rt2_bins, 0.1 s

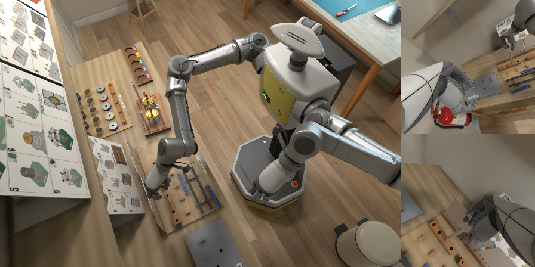R 736 143 1059, 0 0 -100, 94 34 0, 26, tips 15 29 134, 26 72 135, 7 72 136, -11 43 71. L 426 362 1254, 0 0 -100, -96 -26 0, 35, tips 14 -25 134, 26 -77 136, 7 -77 135, -11 -43 71. Base. Camera 659 554 2061, -15 -50 -85, -90 42 -8

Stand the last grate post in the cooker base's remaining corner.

0 128 128 125 128 128 128 190 128 128 128 128 128 128 128 128 128 128 128 128 128 128 128 128 128 128 169 128 128 128 128 128 128 128 128 128 128 128 128 128 128 128
